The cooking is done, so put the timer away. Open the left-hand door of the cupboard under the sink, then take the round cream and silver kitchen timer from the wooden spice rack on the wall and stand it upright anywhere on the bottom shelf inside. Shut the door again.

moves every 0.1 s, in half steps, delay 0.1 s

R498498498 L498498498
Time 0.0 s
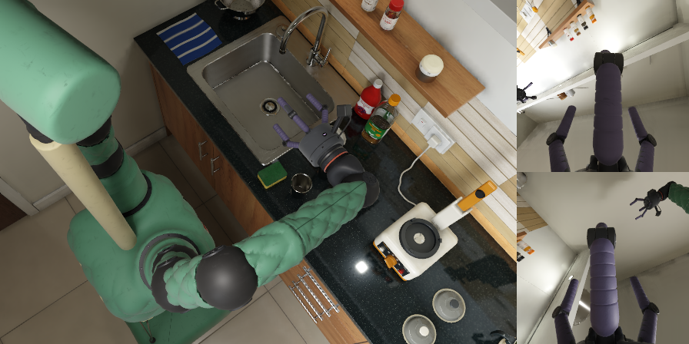C566 R532718386442507581418496442102e501686286 L416699468591507540460496591102e420678382

R498500498 L498500498
R498510498e502512500 L498510498e500512500
R498522498e500526500 L498522496e500526500
R498536498e500542500 L498536496e500542500
R498546496e500550500 L498546498e500550500
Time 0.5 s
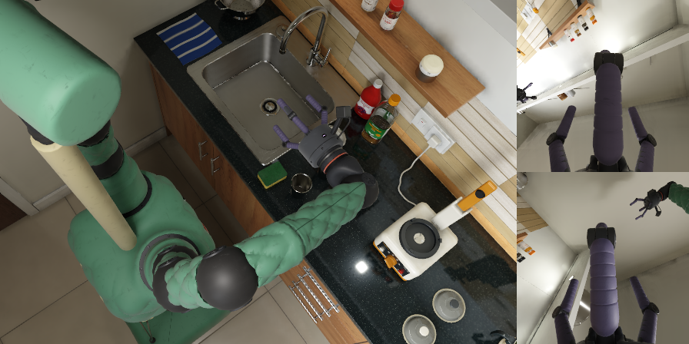C566 R532720386442507581418496442102e502688286 L416702468591507540460496591102e420680382

R498558496e502554502 L498558498e498554502
R498562496e504554502 L496562498e496552502
R498556498e504552502 L498556496e498550502
R498552498e502552502 L498552496e500552500
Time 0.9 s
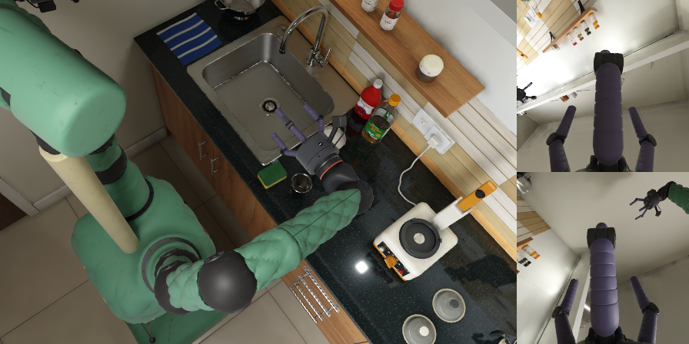C566 R532730386442507581418496442102e502697287 L416712468591507540460496591102e420689382

R498548498e502550500 L498548498e500552500
R498548498e500552500 L498548498e500552500
R498548498e500552500 L498548498e500552500
R498548498e500554500 L498548498e500554500
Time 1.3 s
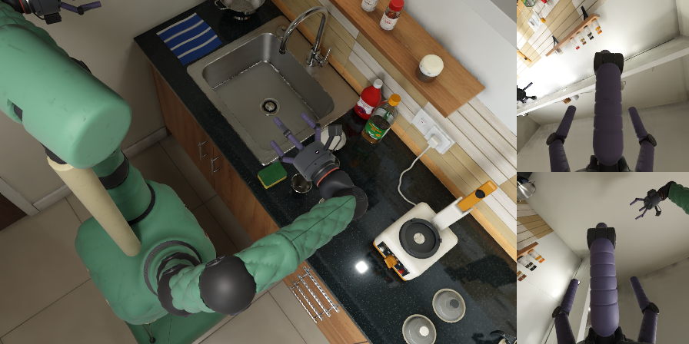C566 R532740386442507581418496442102e502707287 L416721468591507540460496591102e420698382

R498550498e500554500 L496552498e500554500
R498552498e500554500 L498552496e500554500
R498550498e500554500 L498552496e500554500
R498550496e500554500 L498550498e500554500
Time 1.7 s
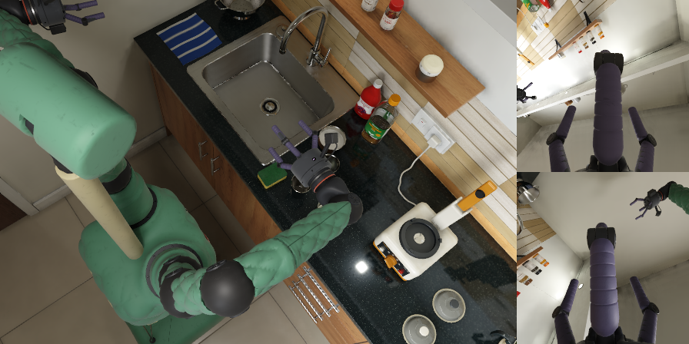C566 R532750386442507581418496442102e502716287 L416731468591507540460496591102e420708382

R498550496e500554500 L498550498e500554500
R498548498e500554500 L498546498e500554500
R498540498e498554500 L498540498e502554498
R498528498e498542500 L498528498e502544498
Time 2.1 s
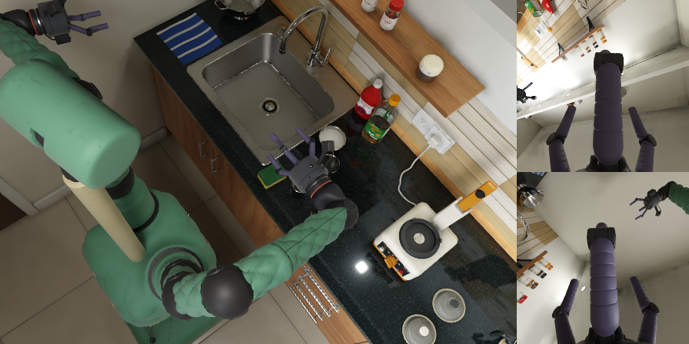C566 R532759386442507581418496442102e502726287 L416740468591507540460496591102e420717382

L498514496
hold
hold
hold
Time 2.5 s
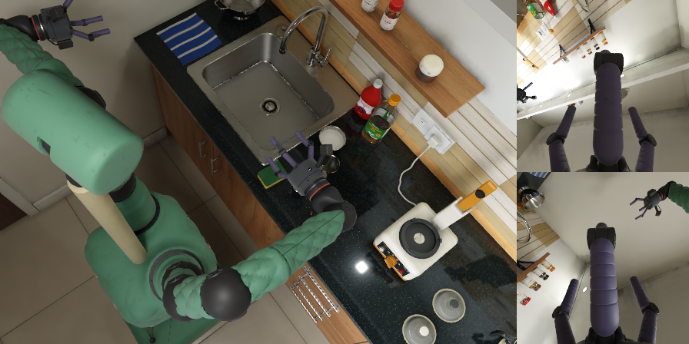C566 R532763386442507581418496442102e501731286 L416744468591507540460496591102e420723382

hold
hold
L502522498500492504460
L506548500500484510460
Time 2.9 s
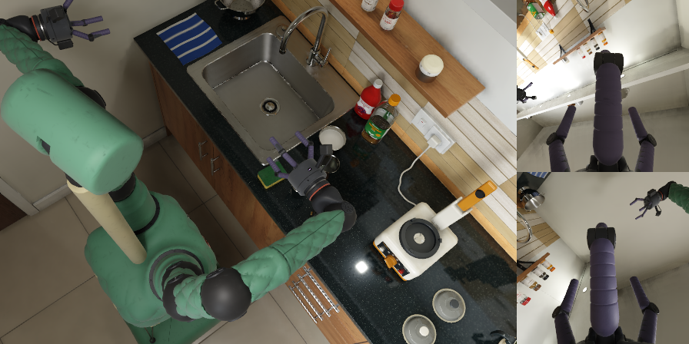C566 R532763386442507581418496442102e501731286 L416744468591507540460496591102e420723382

L514584499499478520460
L518606499497476528500
L520626497493480536460
L520632497490486540461
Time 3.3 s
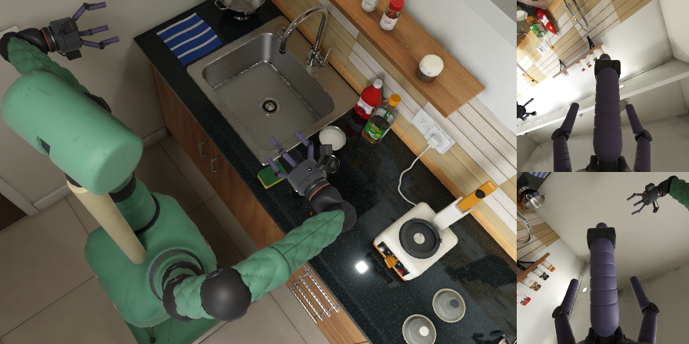C566 R532763386442507581418496442102e501731286 L419757468585516550450492586083e424723377

L520634495490496542500
L520630495488502544500
L520624495488510544500
L518618495488514544500
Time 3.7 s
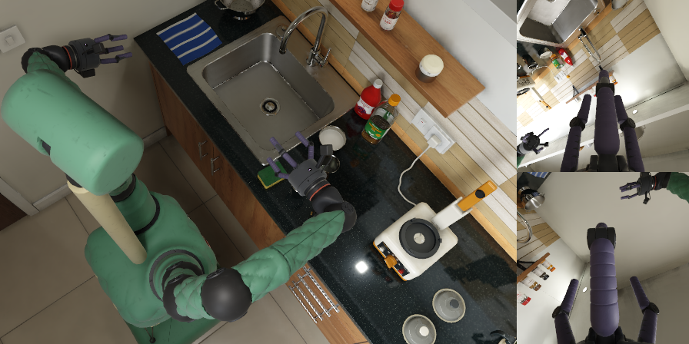C566 R533763386442507581418496442102e501731286 L423782468576538553449484584044e423724370

L516610493490518542500
L516606493492520540500
L514600493494524540500
L514596495495524538500
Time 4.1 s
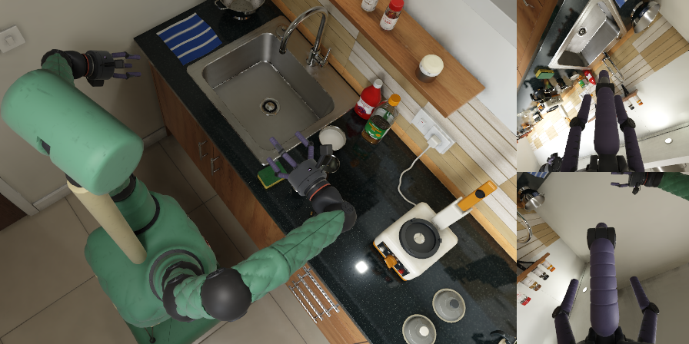C566 R532763386442507581418496442102e501731286 L427803467568560543463478590044e414724370

L514592495497526538500
L514592495499526538500
L512590494501528536500
L512588494503530534500
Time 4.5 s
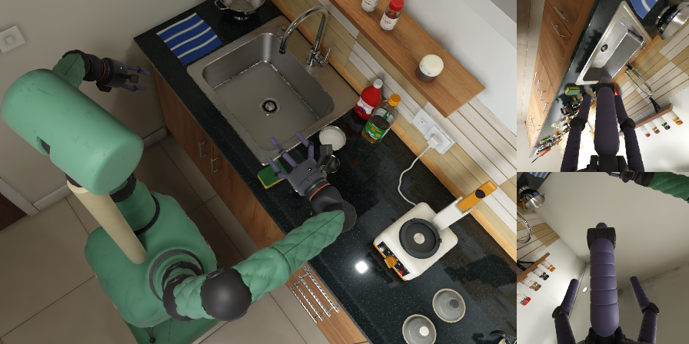C566 R532763386442507581418496442102e501731286 L430820467557576531484474595045e405725376

L512586496505530534500
L514584497505530534500
L514584495507532532500
L514586495509532530500
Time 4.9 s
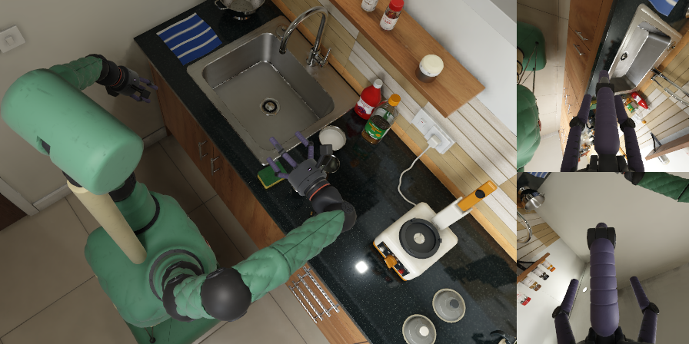C566 R532763386442507581418496442102e501731286 L432837466545586523508471595044e400727386

L512588494509534528500
L514588497511534526500
L514590497511536524500
L514594497513538523500
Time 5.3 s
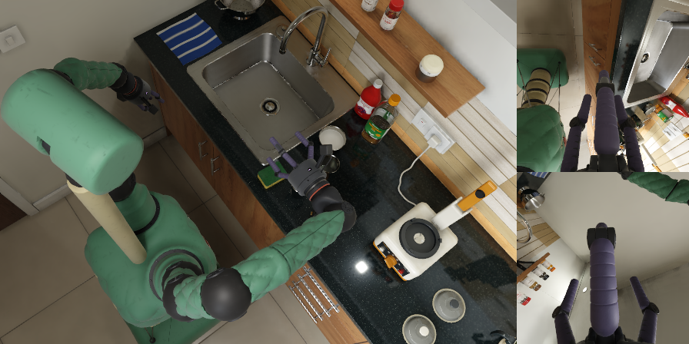C566 R532763386442507581418496442102e501731286 L435853466533593519533470589044e399730399

L514598497513538521500
L516602497515538519500
L516598497514536513500
L516590495514532509500
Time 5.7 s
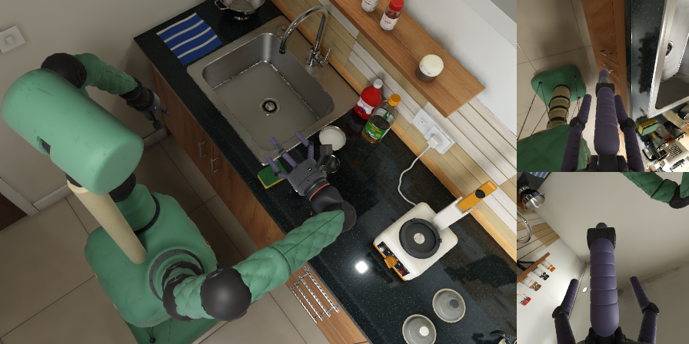C566 R532763386442507581418496442102e501731286 L438871466525595520557469576044e402737416

L514590497514530507500
L514602497516532505500
L516618497518534503500
R498498498 L518628497520534497500
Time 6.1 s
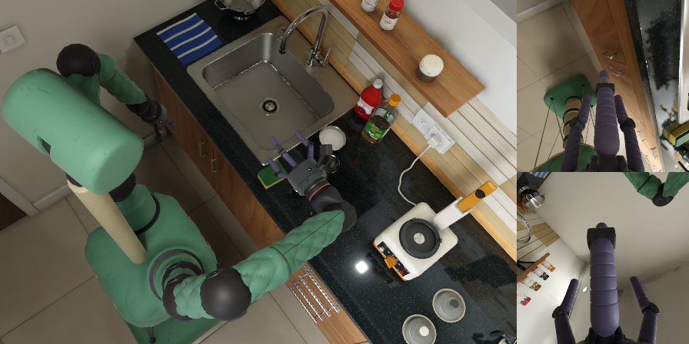C566 R532763386442507581418496442102e501731286 L442889466525594522573467560044e406749431

L520630497522532491500
L520628495523528487500
L520628495525522483500
L518628495529518483500
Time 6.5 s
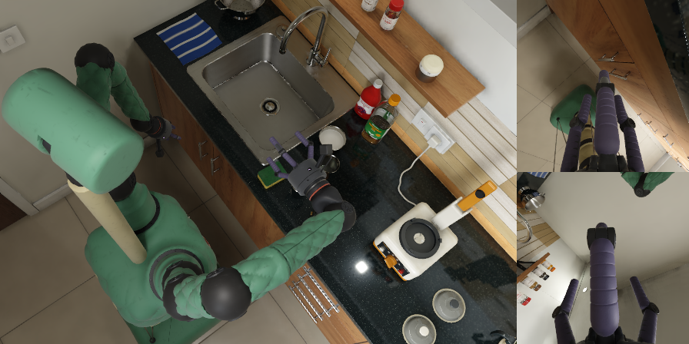C566 R532763386442507581418496442102e501731286 L446912466533590528582458539044e407772448

L518628495533516483500
L516626497537514483500e479686533
L514616497537510487500
L510596498532506491500
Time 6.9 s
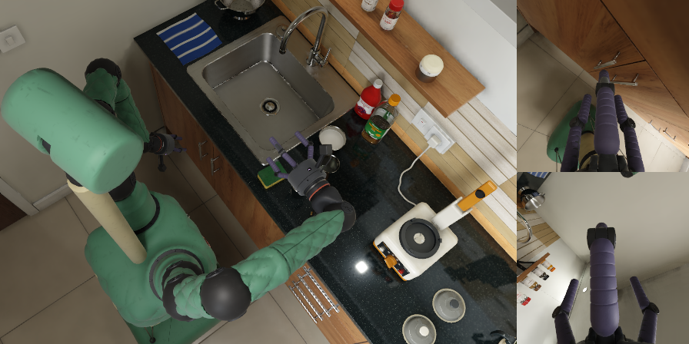C566 R532763386442507581418496442102e501731286 L450936465546580539580444520044e404803457

L506570498526504495500
L500538498516502499500
L498514498508500500500
hold
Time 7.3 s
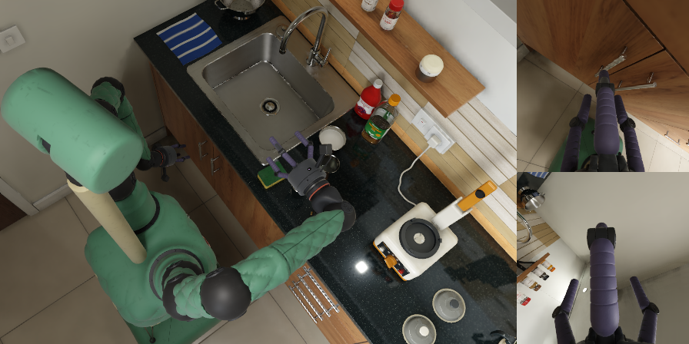C566 R532763386442507581418496442102e501731286 L452950465551570550578438507044e402825457

hold
hold
hold
hold
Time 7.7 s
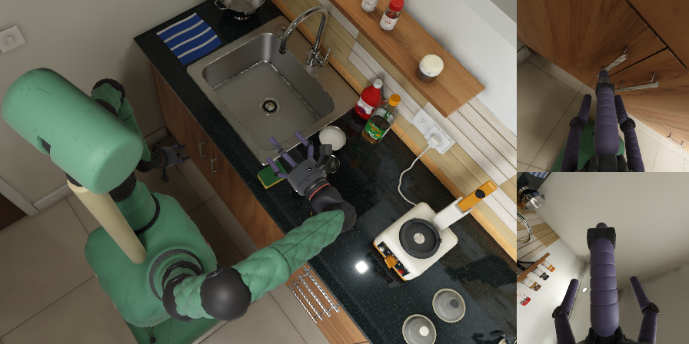C566 R532763386442507581418496442102e501731286 L451950465551570551578438507044e402826457

L498496498
L498494498
hold
hold
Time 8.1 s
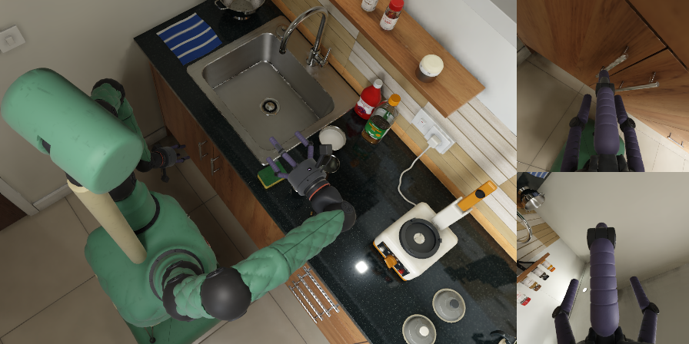C566 R532763386442507581418496442102e501731286 L451950465551570551578438507044e402826457

hold
L510508506
L521522517
L539540532
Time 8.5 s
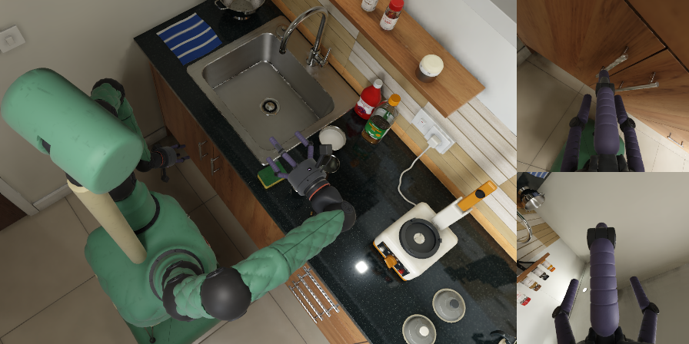C566 R532763386442507581418496442102e501731286 L452951465551570551578438507044e403826457

L550552540
L554558544
L554558542
L547550538
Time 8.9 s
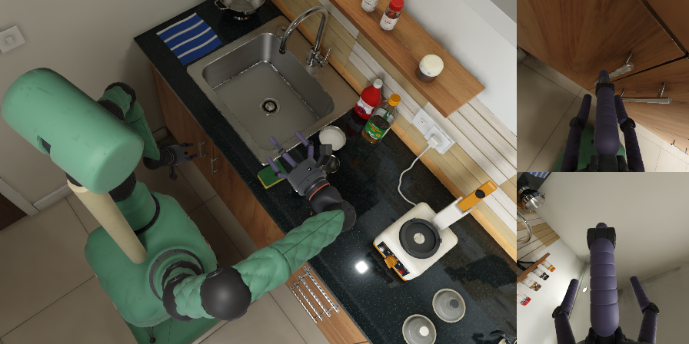C566 R532763386442507581418496442102e501731286 L460960472551570551578438507045e411833458

L539544532
L529536527
L523528521
L514516513
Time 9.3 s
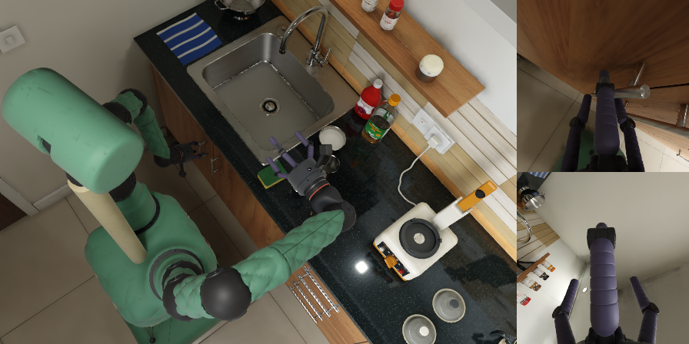C566 R532763386442507581418496442102e501731286 L467969479551570551578438507045e418842458

hold
hold
hold
L500496498500500500460
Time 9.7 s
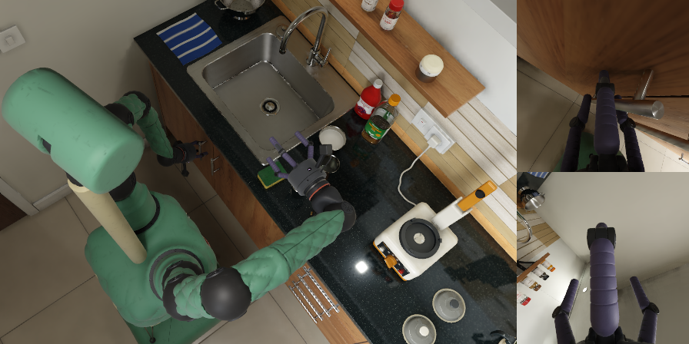C566 R532763386442507581418496442102e501731286 L469971480551570551578438507045e420844458

L500496498500500500460
L500496498500500500460
hold
L500496500500500500460
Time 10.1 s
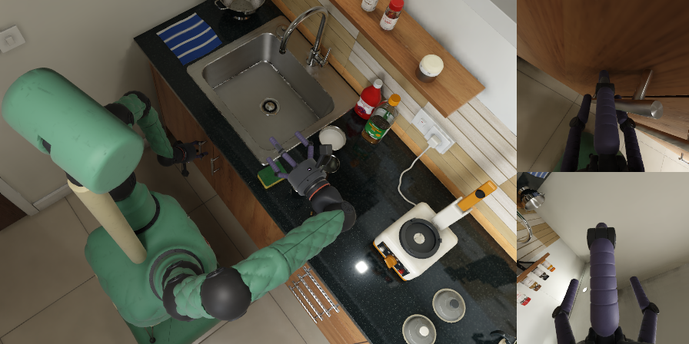C566 R532763386442507581418496442102e501731286 L469971480551570550578438507042e420844458

L500496500500500500472
L498496504
hold
L494496502
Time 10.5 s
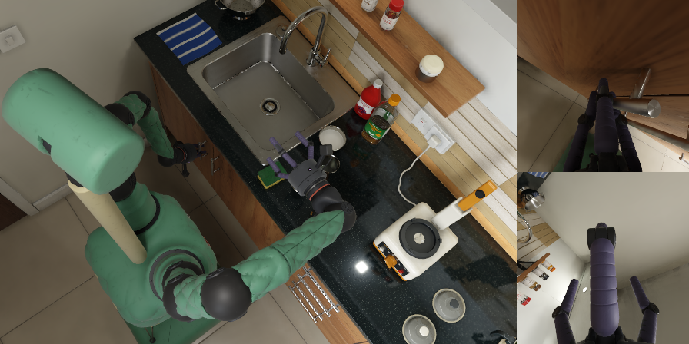C566 R532763386442507581418496442102e501731286 L470971480551570550578438507019e421844458

L484496493500500498500
L471496485
L447496472500500498500
L421496461500502498500
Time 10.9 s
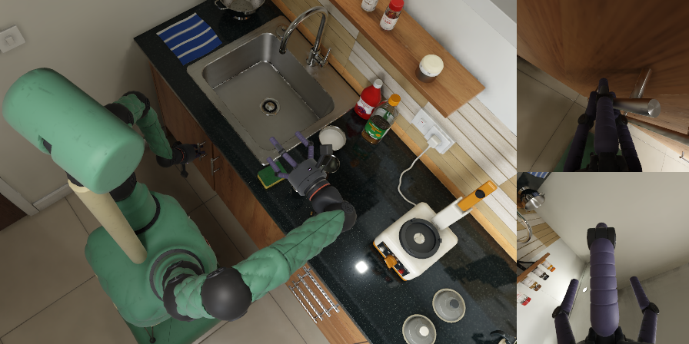C566 R533763386442507581418496442102e501731286 L468971479551570550578438506019e419844457

L396496452
L382496451498504500500
L374498455
L371498461498502500500
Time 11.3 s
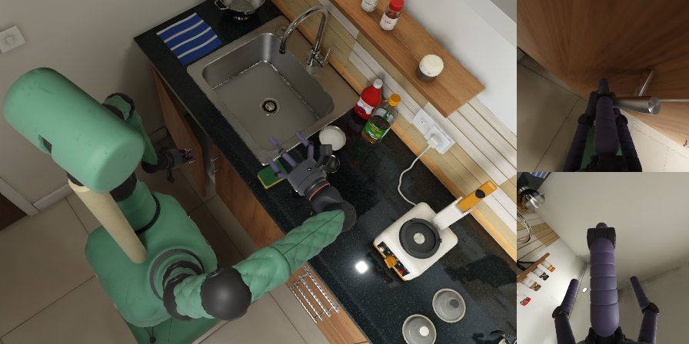C566 R532763386442507581419496442102e501731286 L453971471553569550578438503019e404845455

L371498469498502500500
L371498475498502500500
L369498483498502500500
L366498489498504500500
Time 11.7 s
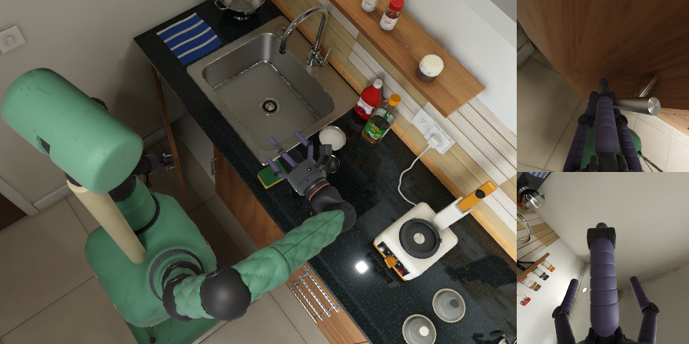C566 R532763386442507581418496442102e501731286 L430971465555569548578437501019e383844449

L366498497
L366498503498504502500
L365498511498502502500
L365498517498502502500
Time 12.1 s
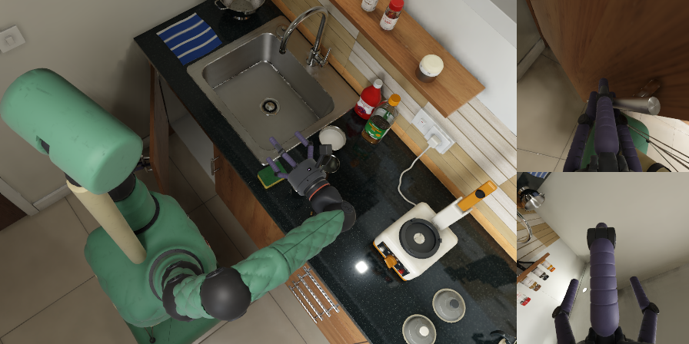C566 R532763386442507581418496442102e501731286 L407971463557568546578437498019e367843443

L367500525498502500500
L369500531
L370500537498502502500
L374500543498502502500
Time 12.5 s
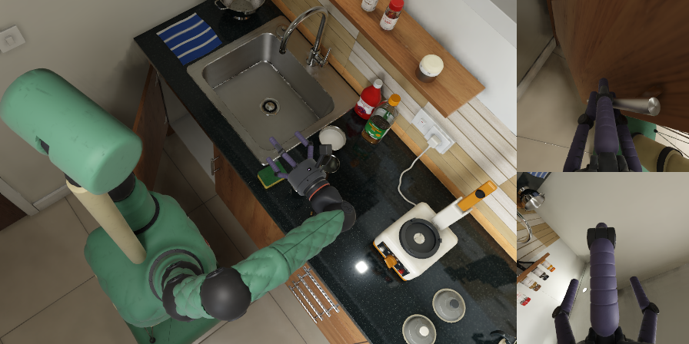C566 R532763386442507581418496442102e501731286 L384971466558568544577437495019e357843437

L378500549498504502500
L382500553498504502500
L390500556498502502500
L402500556498500502500
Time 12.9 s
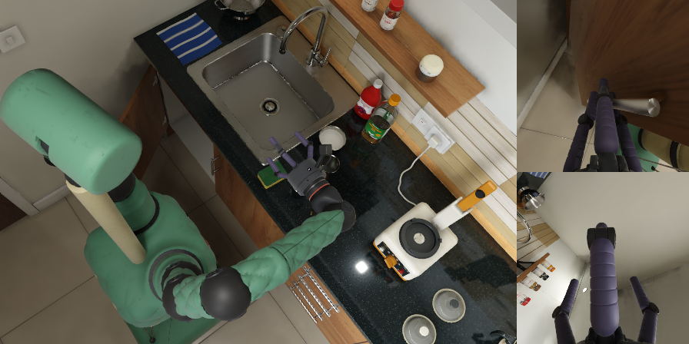C566 R532763386442507581418496442102e501731286 L362971474560568542577437492019e352848434

L422500547498500502500
L442500538
L467500521
hold
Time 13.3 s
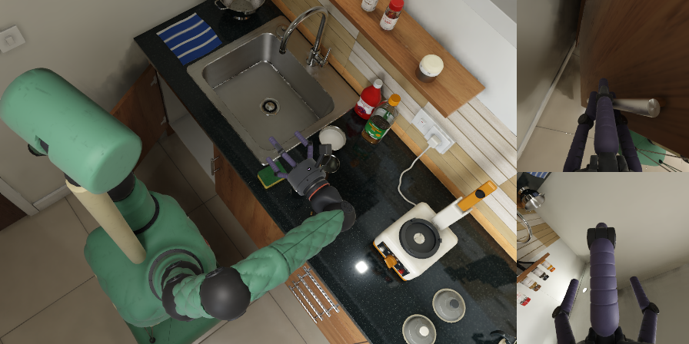C566 R532763386442507581418496442102e501731286 L347971483560569540577437491019e352858430

hold
L500500498
hold
L500500498498500500521
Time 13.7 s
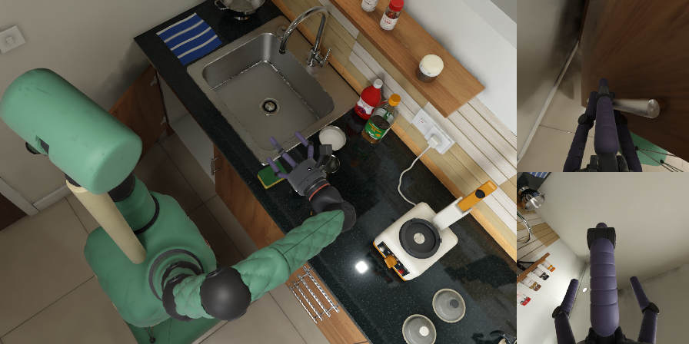C566 R532763386442507581418496442102e501731286 L345971484560569540578438491019e353860429

hold
hold
hold
hold
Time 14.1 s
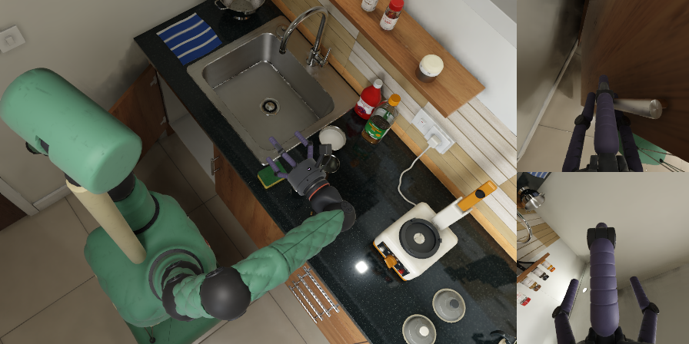C566 R532763386442507581418496442102e501731286 L345972484560570540578438492037e353861429

hold
L498494498
L490480492
L479464485502500500500
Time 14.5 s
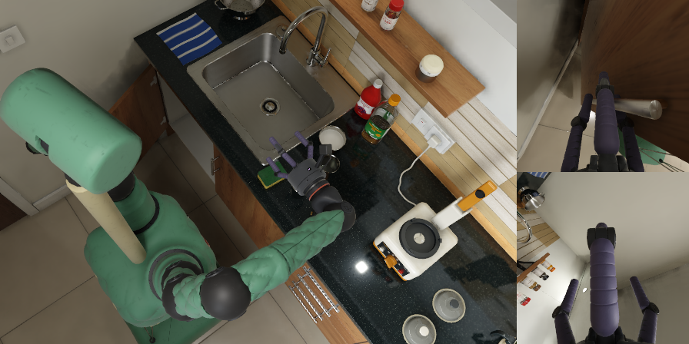C566 R532763386442507581418496442102e501731286 L345971484560570540578438492040e353860429

L467448479
L463442475
L465444475
L469452479
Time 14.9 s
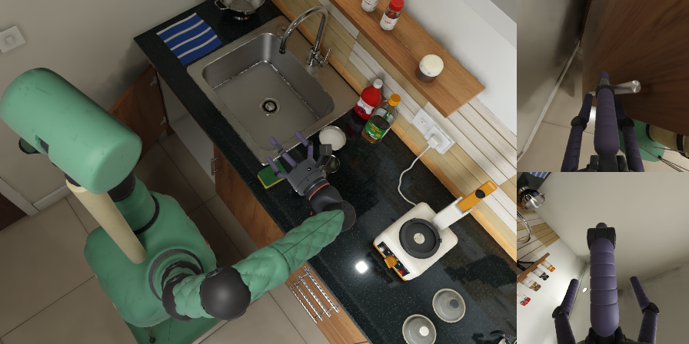C566 R532763386442507581418496442102e501731286 L340964481559569541578438492040e348852429

L480468487
hold
hold
L500496498
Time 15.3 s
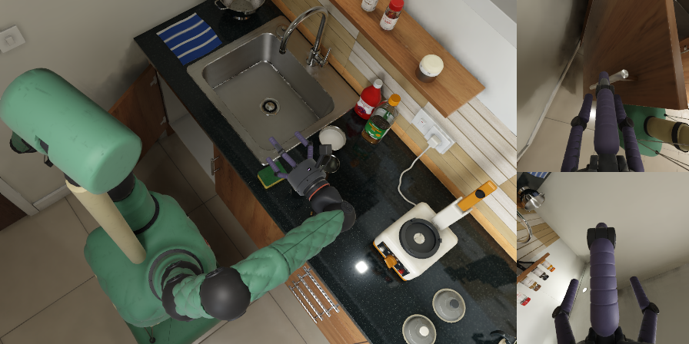C566 R532763386442507581418496442102e501731286 L336958479560569540578438492040e345846429

hold
hold
hold
R500492496 L500492498
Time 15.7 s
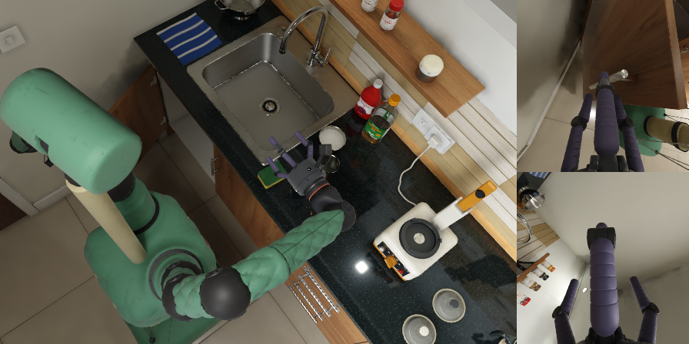C566 R532763386442507581418496442102e501731286 L336958479560569540578438492040e345846429

R500480496e500484500 L500478498e500486498
R500462496e500466500 L500460498e500468498
R500450496e500452500 L498448498e500458498
R500452496e502452502 L500452498e500460498
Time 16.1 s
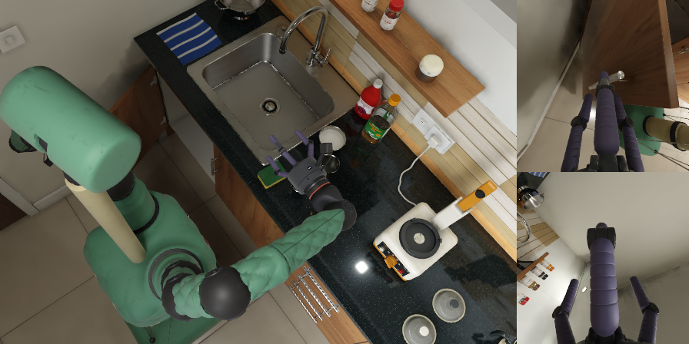C566 R532760386442507581418496442102e501729286 L336955479560569540578438492040e345843429

R500466498e502464502 L502466498e502474500
L502482498e500490500
hold
R500498496
